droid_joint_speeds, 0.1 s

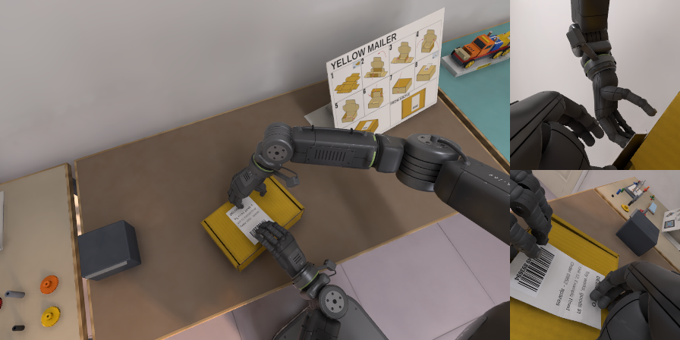R joints 56 19 -67 73 77 -65 -36, 538 -7 95, -6 -8 -99, 18 98 -9, 49, tips 13 8 104, 18 71 105, 3 69 105, -10 71 102, -23 73 92. L joints 2 13 -60 97 86 67 -96, 442 16 107, 87 22 -45, -48 13 -87, 30, tips 13 -16 104, 18 -59 105, 3 -59 105, -11 -59 102, -23 -61 92. Torso joints 773. Base. Camera 296 134 793, 39 -25 -89, -59 -81 -3

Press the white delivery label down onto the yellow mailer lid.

[-0.01, 0.03, -0.01, 0.06, -0.01, 0.00, 0.03, 0.36, 0.000, 0.000, 0.000, 0.000, 0.000, 0.000, 0.000, 0.000, 0.000, 0.000, 0.000, 0.000, 0.000, 0.000, 0.000, -0.43, 0.53, 0.36, 0.77, 0.31, -0.43, -0.12, 0.22, 0.011, 0.022, 0.007, 0.000, -0.050, -0.008, 0.001, -0.050, -0.008, 0.000, -0.003, 0.013, 0.010, -0.019, 0.001, 0.000, 0.000, 0.000, 0.00]
